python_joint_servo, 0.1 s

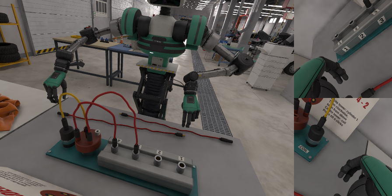R joints 24 69 -36 98 58 -44 21, 502 -377 126, 0 4 -100, 100 8 1, 32, tips 14 23 124, 24 71 125, 6 70 125, -10 41 66, -21 39 59. L joints 24 67 -55 128 16 -73 71, 387 250 104, -1 12 -99, -99 -14 -1, 32, tips 15 -23 124, 24 -70 126, 6 -71 125, -10 -40 66, -21 -39 59. Torso joints 361. Base. Camera 989 176 523, -86 -19 -48, -28 95 11
right.servo_j([0.411, 1.209, -0.624, 1.702, 1.021, -0.776, 0.364])
right.gripper.move(0.032)
right.move_thumb(0.014, 0.023, 0.124)
right.move_index(0.024, 0.071, 0.125)
right.move_middle(0.006, 0.070, 0.125)
right.move_ring(-0.010, 0.041, 0.066)
right.move_little(-0.021, 0.039, 0.059)
left.servo_j([0.426, 1.174, -0.967, 2.242, 0.285, -1.273, 1.245])
left.gripper.move(0.032)
left.move_thumb(0.015, -0.023, 0.124)
left.move_index(0.024, -0.070, 0.126)
left.move_middle(0.006, -0.071, 0.125)
left.move_ring(-0.010, -0.040, 0.066)
left.move_little(-0.021, -0.039, 0.059)
torso.move(0.361)
base.move(0.000, 0.000, 0.000)

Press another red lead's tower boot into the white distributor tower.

right.servo_j([0.355, 1.228, -0.655, 1.734, 0.859, -0.738, 0.396])
right.move_thumb(0.014, 0.024, 0.124)
right.move_index(0.024, 0.070, 0.125)
right.move_middle(0.005, 0.070, 0.125)
left.servo_j([0.414, 1.140, -0.995, 2.211, 0.225, -1.291, 1.233])
left.move_thumb(0.015, -0.023, 0.125)
left.move_ring(-0.010, -0.041, 0.066)
